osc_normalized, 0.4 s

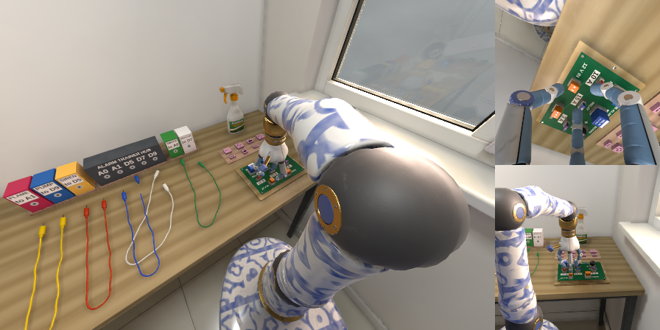R 368 -59 946, -1 -3 -100, 95 33 -2, 47, tips 0 -32 147, 27 16 147, -27 15 147. Camera 17 129 1398, 66 -19 -73, -27 -96 0

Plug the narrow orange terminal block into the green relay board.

[-0.037, 0.004, 0.223, 0.030, -0.009, -0.018, -0.25, 0.000, -0.135, 0.000, 0.121, 0.066, 0.001, -0.120, 0.071, 0.001]
